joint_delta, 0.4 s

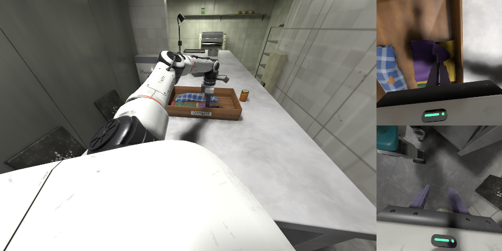R joints 112 70 -91 131 108 -100 -28, 320 -275 129, 0 0 -100, 100 0 0, 61. L joints -61 113 35 43 117 -78 -56, 421 701 35, 2 3 -100, -42 -91 -4, 5. Torso joints 401. Base. Head 72 38. Camera 97 82 443, 24 75 -62, 95 -31 0

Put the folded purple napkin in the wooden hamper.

L536481489549474500525528 B500500500
